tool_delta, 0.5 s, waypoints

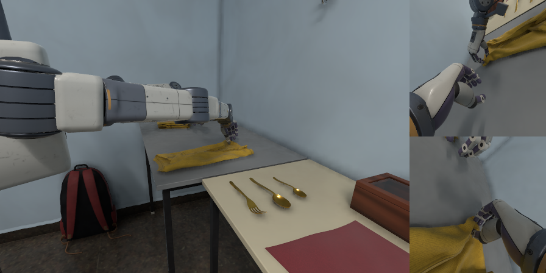R 119 336 988, 26 95 17, 8 -20 98, 17, tips 15 29 124, 21 63 125, 4 60 125, -13 58 122, -28 62 109. L -38 274 1094, 25 97 2, -87 21 45, 29, tips 15 -25 124, 21 -69 126, 4 -69 125, -13 -69 121, -27 -71 109. Camera 1142, 0 31 95, 100 0 0

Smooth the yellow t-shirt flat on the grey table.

R500500500500500500486t500507500i500493500m500491500r500490499l500492500 L500500500500500500499t500500500i500500500m500499500r500500501l500500500
